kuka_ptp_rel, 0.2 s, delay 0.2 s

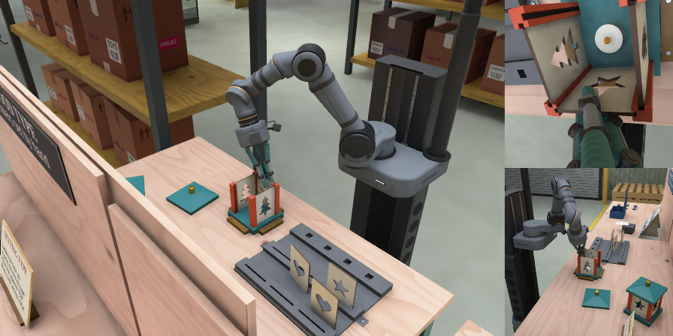R joints -14 67 27 100 -10 89 -116, 435 -127 119, 0 43 -90, 50 -78 -37, 9. Torso joints 729. Base. Camera 1196 726 914, -53 -65 -54, -76 64 -3

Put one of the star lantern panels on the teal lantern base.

GRIP(0.0)
